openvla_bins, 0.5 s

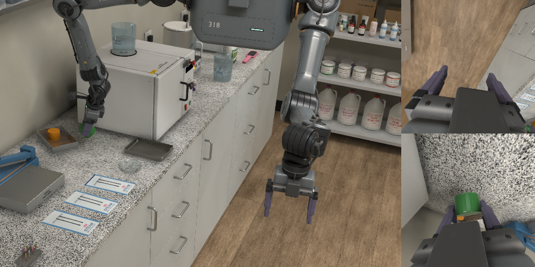R -457 -25 2246, -37 69 62, 9 69 -72, 57. L 218 200 1404, -6 89 45, -98 -14 15, 94. Base. Camera 1115, 6 -89 -45

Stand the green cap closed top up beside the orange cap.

76 128 131 102 139 192 144 128 128 128 128 128 128 255 128 128 128
